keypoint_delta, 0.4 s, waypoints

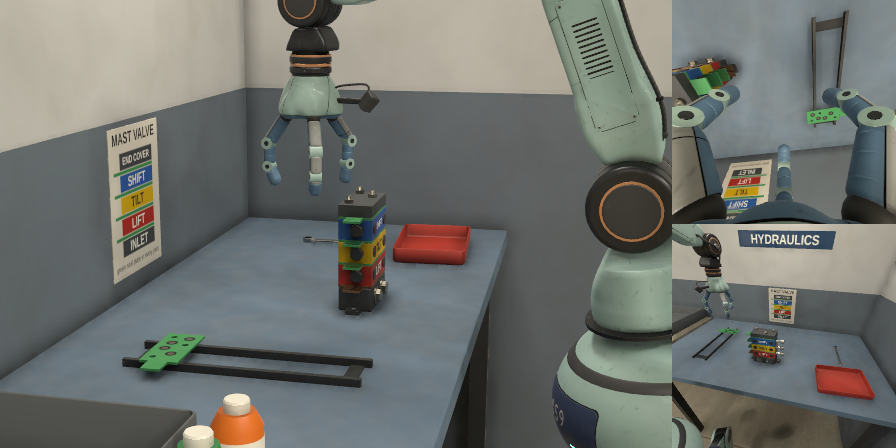R -37 257 1454, 0 100 0, -79 0 -61, 100, tips 0 -62 147, 48 28 147, -48 28 147. Base. Camera 505, 0 22 98, 100 0 0

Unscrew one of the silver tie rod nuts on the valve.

R515497542490500407511500596t500514500i484490492m516490492 B500500500
